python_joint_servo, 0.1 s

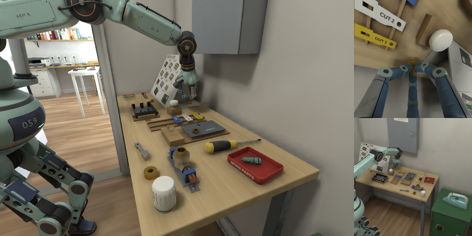R joints -9 63 44 21 58 -113, 670 200 81, 7 35 -94, -38 88 30, 7, tips 0 -11 145, 10 6 146, -10 5 145. Torso joints 241. Camera 622 -576 296, -2 92 -38, 100 1 -3
arm.servo_j([-0.164, 1.107, 0.760, 0.367, 1.016, -1.969])
arm.gripper.move(0.007)
arm.move_thumb(0.000, -0.011, 0.145)
arm.move_index(0.010, 0.006, 0.146)
arm.move_middle(-0.010, 0.005, 0.145)
torso.move(0.241)

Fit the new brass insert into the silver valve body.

arm.servo_j([-0.153, 1.100, 0.762, 0.369, 1.024, -1.978])
arm.gripper.move(0.010)
arm.move_thumb(0.000, 0.007, 0.134)
arm.move_index(-0.014, -0.009, 0.127)
arm.move_middle(0.014, -0.007, 0.128)
